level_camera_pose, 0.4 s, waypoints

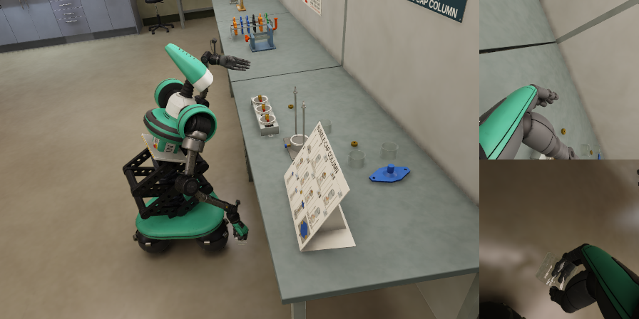R -175 1576 1421, -39 92 4, 86 38 -33, 12, tips 14 31 123, 23 60 124, 6 56 122, -10 43 56, -22 41 51. L -69 741 1985, 66 -4 -75, -70 -41 -59, 96, tips 15 12 123, 21 -106 124, 4 -106 125, -13 -107 122, -28 -104 102. Base. Camera 1740, -6 58 81, 99 11 0
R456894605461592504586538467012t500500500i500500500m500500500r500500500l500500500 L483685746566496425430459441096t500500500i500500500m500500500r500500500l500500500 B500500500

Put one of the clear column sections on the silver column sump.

R458869606462592505587538467000t502510497i500495499m500499501l501499501 L483686746566496425430459441096
